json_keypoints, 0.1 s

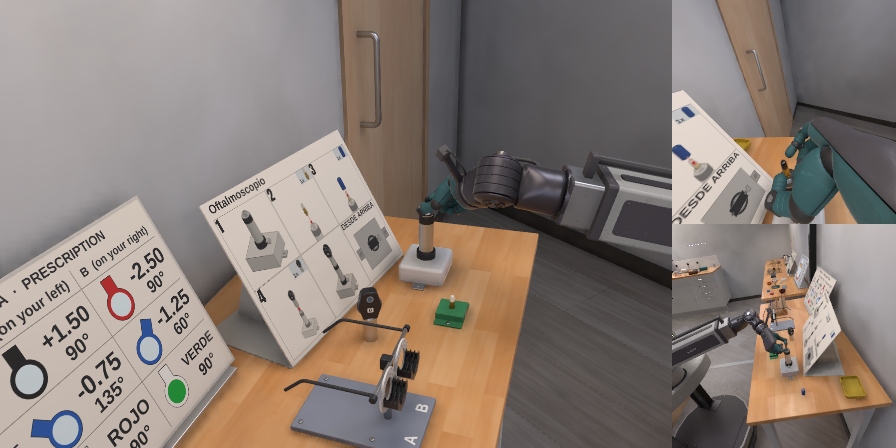R 668 157 149, 75 13 -64, 18 -98 0, 10, tips 18 27 104, 17 69 105, 7 36 86, -8 32 78, -18 32 70. Base. Camera 125 1097 646, 57 -70 -44, -79 -61 -5
{"arm": {"points": [577.6, 140.8, 226.6, 665.3, 171.6, 149.2, 670.6, 142.0, 149.3], "thumb": [17.7, 27.3, 104.1], "index": [17.5, 68.8, 105.5], "middle": [6.6, 35.9, 86.3], "ring": [-8.3, 31.7, 77.9], "little": [-17.9, 31.8, 70.2]}, "base": [0.0, 0.0, 0.000]}

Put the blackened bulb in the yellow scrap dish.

{"arm": {"points": [578.3, 140.9, 224.7, 666.0, 171.1, 147.3, 671.1, 142.8, 147.4], "thumb": [17.7, 28.8, 104.1], "index": [18.0, 66.8, 105.4], "middle": [6.5, 36.4, 85.6], "ring": [-8.3, 31.6, 77.5], "little": [-18.4, 32.1, 70.1]}, "base": [0.0, 0.1, 0.000]}
